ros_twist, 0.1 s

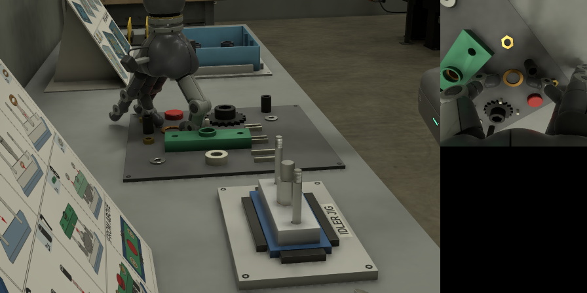R 596 -46 872, 0 0 -100, 82 -57 0, 48, tips 0 -37 158, 30 122 159, 0 34 160, -30 122 159. Camera 372 994 1231, 12 -93 -35, -99 -12 -2

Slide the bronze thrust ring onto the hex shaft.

twist: {linear: {x: 0.000, y: 0.000, z: 0.000}, angular: {x: 0.00, y: 0.00, z: 0.00}}
gripper: {position: 0.048}
thumb: {thumb_x: 0.000, thumb_y: 0.000, thumb_z: 0.000}
index: {index_x: 0.000, index_y: 0.000, index_z: 0.000}
middle: {middle_x: 0.000, middle_y: 0.000, middle_z: 0.000}
ring: {ring_x: 0.000, ring_y: 0.000, ring_z: 0.000}
